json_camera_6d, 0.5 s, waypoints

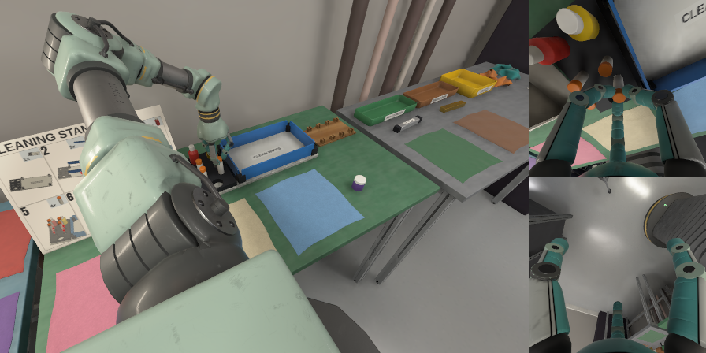R 466 508 -118, 0 71 71, -47 -62 62, 142, tips 0 -82 147, 71 41 147, -71 41 147. L -154 -62 798, 2 71 70, 87 -36 34, 14, tips 0 16 146, 11 -6 146, -14 -8 146. Base. Head 62 45. Camera 618, 0 -71 -71
{"right": {"position": [0.466, 0.508, -0.118], "rotation": [-0.882, 0.333, -0.333, -0.470, -0.624, 0.624], "gripper": 0.142, "thumb": [0.000, -0.082, 0.147], "index": [0.071, 0.041, 0.147], "middle": [-0.071, 0.041, 0.147]}, "left": {"position": [-0.154, -0.062, 0.798], "rotation": [-0.499, -0.602, 0.623, 0.866, -0.362, 0.345], "gripper": 0.014, "thumb": [0.000, 0.016, 0.146], "index": [0.011, -0.006, 0.146], "middle": [-0.014, -0.008, 0.146]}, "base": [0.000, 0.000, 0.000], "head": [1.081, 0.784]}

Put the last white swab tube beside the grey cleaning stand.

{"right": {"position": [0.466, 0.508, -0.118], "rotation": [-0.882, 0.333, -0.332, -0.470, -0.624, 0.624], "gripper": 0.142, "thumb": [0.000, -0.082, 0.147], "index": [0.071, 0.041, 0.147], "middle": [-0.071, 0.041, 0.147]}, "left": {"position": [-0.153, -0.056, 0.804], "rotation": [-0.500, -0.602, 0.623, 0.866, -0.362, 0.345], "gripper": 0.000, "thumb": [0.000, 0.006, 0.142], "index": [-0.002, 0.001, 0.139], "middle": [-0.002, 0.001, 0.139]}, "base": [0.000, 0.000, 0.000], "head": [1.080, 0.784]}
